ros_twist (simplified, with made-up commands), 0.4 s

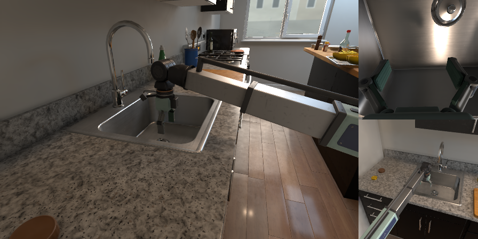R 847 -140 892, 0 -1 -100, 1 -100 1, 96. Base. Camera 562 499 1254, 31 -85 -43, -94 -33 -2

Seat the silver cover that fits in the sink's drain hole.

twist: {linear: {x: -0.011, y: 0.017, z: 0.118}, angular: {x: 0.00, y: 0.00, z: 0.00}}
gripper: {position: 0.096}
cmd_vel: {linear: {x: 0.000, y: 0.000}, angular: {z: 0.000}}
